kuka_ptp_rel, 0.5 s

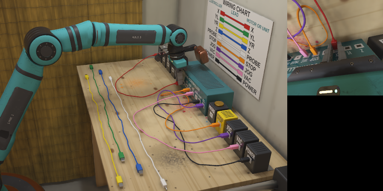R joints -16 26 72 -2 73 10, 919 234 891, 15 1 -99, -11 99 0, 16. Camera 518 -1138 1587, 15 87 -48, 99 -17 0

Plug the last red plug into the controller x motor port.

PTP_REL {A1 0.12, A2 0.99, A3 -1.51, A4 0.03, A5 0.54, A6 -0.14}
GRIP(0.0)
